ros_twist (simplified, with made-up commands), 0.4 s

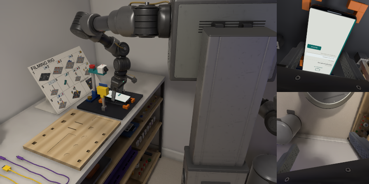R 260 -120 44, 4 0 -100, 0 100 0, 110. L 382 449 60, 8 21 -97, -94 35 0, 75. Base. Camera -750 233 703, 88 7 -48, 7 -100 -2

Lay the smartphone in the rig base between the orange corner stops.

right_twist: {linear: {x: 0.000, y: 0.000, z: 0.000}, angular: {x: 0.00, y: 0.00, z: 0.00}}
right_gripper: {position: 0.110}
left_twist: {linear: {x: 0.010, y: 0.018, z: -0.009}, angular: {x: 0.00, y: 0.00, z: 0.00}}
left_gripper: {position: 0.065}
cmd_vel: {linear: {x: 0.000, y: 0.000}, angular: {z: 0.000}}
